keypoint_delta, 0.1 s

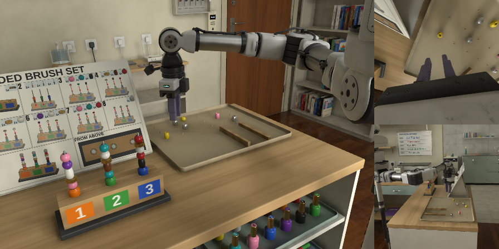R -48 324 846, 1 100 1, 29 -1 96, 28. Base. Camera 426, -1 39 92, 100 3 0

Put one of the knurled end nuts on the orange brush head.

R507515532509500501493500504 B500500500
